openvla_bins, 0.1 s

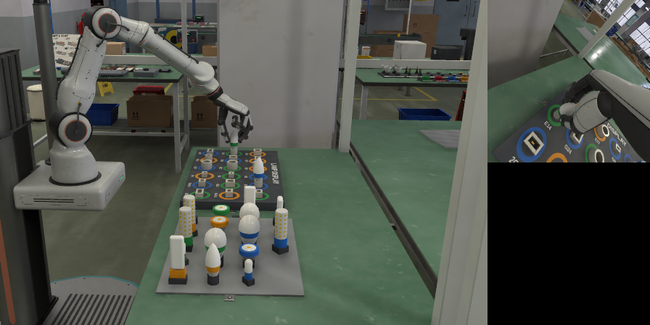R -40 -98 2063, -1 95 32, 95 -9 30, 26, tips 21 43 176, 34 90 178, 9 91 177, -14 60 80, -31 59 73. Base. Camera 662, 1 -95 -32

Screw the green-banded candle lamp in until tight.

128 128 128 127 148 135 21 128 128 128 128 128 128 128 128 128 128 128 128 128 128 128 128 128 128
